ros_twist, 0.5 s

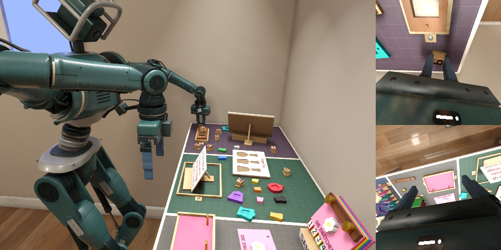R 376 -339 1051, 0 0 -100, 0 100 0, 110. L 440 586 828, 3 21 -98, -98 22 2, 24. Base. Camera 523 -904 1364, -10 93 -34, 99 11 0

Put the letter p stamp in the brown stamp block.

right_twist: {linear: {x: 0.000, y: 0.000, z: 0.000}, angular: {x: 0.00, y: 0.00, z: 0.00}}
right_gripper: {position: 0.110}
left_twist: {linear: {x: 0.002, y: -0.005, z: 0.068}, angular: {x: 0.00, y: 0.00, z: 0.12}}
left_gripper: {position: 0.013}
cmd_vel: {linear: {x: 0.000, y: 0.000}, angular: {z: 0.000}}
